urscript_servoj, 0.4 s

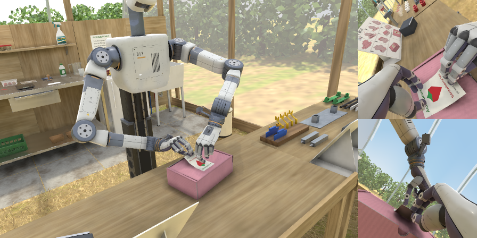R joints 22 32 -86 98 -84 -67 117, 471 -34 114, 85 24 -47, 45 13 88, 0, tips 14 42 123, 23 53 124, 6 53 125, -10 43 56, -22 42 51. L joints 71 23 -95 80 92 -40 -28, 553 -18 126, 0 0 -100, -21 98 0, 21, tips 15 -29 124, 24 -65 125, 6 -65 125, -10 -40 66, -22 -39 60. Torso joints 819. Base. Camera 1262 -624 669, -77 53 -36, 59 81 -7
servoj([0.3897, 0.5637, -1.5001, 1.7079, -1.4668, -1.1645, 2.0458]) # right
rq_move(255) # right
set_thumb([0.014, 0.042, 0.123]) # right
set_index([0.023, 0.053, 0.124]) # right
set_middle([0.006, 0.053, 0.125]) # right
set_ring([-0.010, 0.043, 0.056]) # right
set_little([-0.022, 0.042, 0.051]) # right
servoj([1.2371, 0.4066, -1.6655, 1.3884, 1.6015, -0.6983, -0.4939]) # left
rq_move(200) # left
set_thumb([0.015, -0.029, 0.124]) # left
set_index([0.024, -0.065, 0.125]) # left
set_middle([0.006, -0.065, 0.125]) # left
set_ring([-0.010, -0.040, 0.066]) # left
set_little([-0.022, -0.039, 0.060]) # left
set_torso([0.819])
set_base([0.000, 0.000, 0.0000])

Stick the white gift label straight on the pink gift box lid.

servoj([0.3917, 0.5661, -1.4985, 1.7066, -1.4661, -1.1618, 2.0492]) # right
rq_move(254) # right
set_thumb([0.014, 0.048, 0.121]) # right
set_index([0.022, 0.049, 0.123]) # right
set_middle([0.006, 0.048, 0.122]) # right
set_ring([-0.011, 0.044, 0.055]) # right
servoj([1.2370, 0.4066, -1.6658, 1.3888, 1.6011, -0.6980, -0.4931]) # left
rq_move(202) # left
set_index([0.024, -0.064, 0.126]) # left
set_ring([-0.010, -0.041, 0.066]) # left
set_little([-0.021, -0.039, 0.059]) # left
